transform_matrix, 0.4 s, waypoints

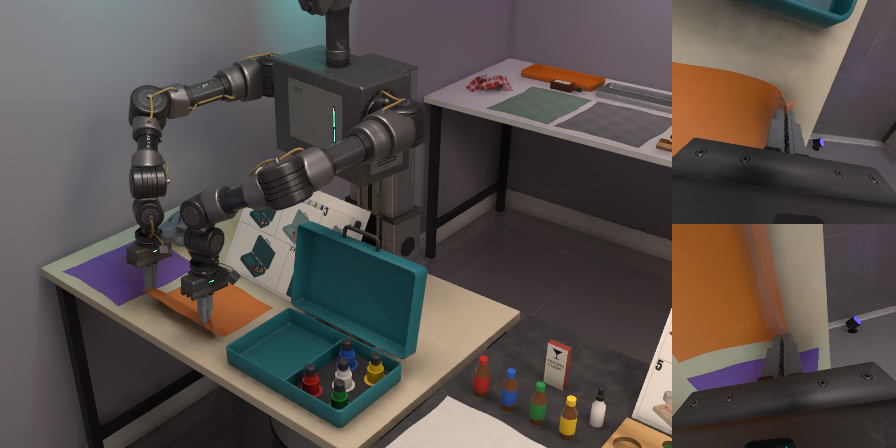R 596 -134 63, 11 0 -99, 99 12 11, 3. L 574 87 63, 10 1 -99, 99 12 10, 3. Base. Camera 1457 1595 1230, -58 -67 -47, -75 66 -2
right matrix: -0.121 0.987 0.106 0.596 0.993 0.121 0.002 -0.134 -0.011 0.106 -0.994 0.063; gripper: 0.003
left matrix: -0.118 0.988 0.101 0.574 0.993 0.118 0.013 0.087 0.001 0.102 -0.995 0.063; gripper: 0.003
base: 0.000 0.000 0.000

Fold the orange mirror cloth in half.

right matrix: -0.120 0.987 0.108 0.559 0.993 0.120 0.004 -0.138 -0.009 0.108 -0.994 0.083; gripper: 0.005
left matrix: -0.118 0.988 0.103 0.536 0.993 0.117 0.014 0.084 0.001 0.104 -0.995 0.082; gripper: 0.005
